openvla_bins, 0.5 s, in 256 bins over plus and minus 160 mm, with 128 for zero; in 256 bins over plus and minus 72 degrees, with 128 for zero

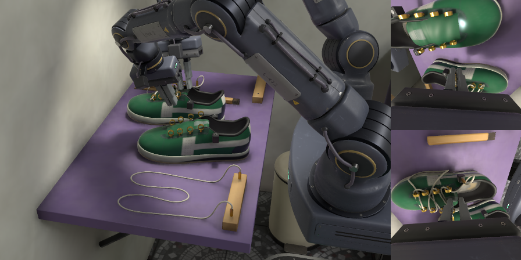R -28 -121 1193, 14 93 33, 96 -4 -29, 13. L -60 -75 1129, 34 64 69, -92 10 37, 2. Base. Camera 645, 0 -84 -54

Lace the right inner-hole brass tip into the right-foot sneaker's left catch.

130 133 132 127 127 129 30 126 106 98 103 118 146 1 128 128 128
